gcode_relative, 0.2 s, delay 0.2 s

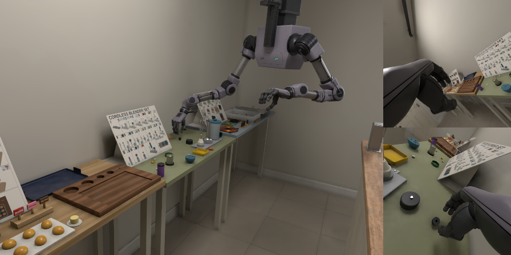R 518 -355 839, 0 0 -100, 93 38 0, 36, tips 15 21 124, 23 72 126, 5 72 125, -11 40 66, -27 38 59. L 370 281 1145, 67 -2 -74, -72 22 -66, 40, tips 15 -19 124, 23 -74 125, 5 -75 125, -13 -75 122, -34 -75 109. Base. Camera 1479 1340 1393, -51 -82 -26, -85 52 6

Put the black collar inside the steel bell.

T1 G91 G1 X-1.7 Y3.4 Z-11.0 A0.0 B0.0 C0.0 S36.0
T2 G91 G1 X0.0 Y0.0 Z0.0 A0.0 B0.0 C0.0 S40.3
